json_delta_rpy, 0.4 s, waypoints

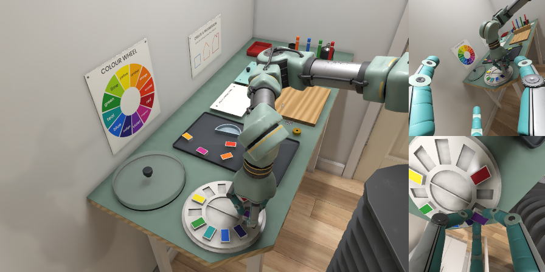R 402 -179 853, 7 4 -100, -87 50 -4, 20, tips 0 -17 146, 17 10 146, -15 9 146. L 425 108 1051, 23 -97 -7, -97 -22 -4, 142, tips 0 82 147, 71 -41 147, -71 -41 147. Base. Camera 476 229 1460, 4 -75 -66, -100 0 -6

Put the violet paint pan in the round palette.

{"right": {"position": {"x": 0.6, "y": -1.7, "z": -0.2}, "grip": 0.04, "thumb": {"thumb_x": 0.0, "thumb_y": 3.8, "thumb_z": -1.4}, "index": {"index_x": -11.9, "index_y": -2.5, "index_z": -4.6}, "middle": {"middle_x": 13.0, "middle_y": -4.4, "middle_z": -6.0}}, "left": {"position": {"x": 0.0, "y": -0.1, "z": 0.0}, "rotation": {"roll": 0.1, "pitch": 0.1, "yaw": 0.0}}, "base": {"forward": -0.1, "left": 0.1, "turn_left": 0.0}}
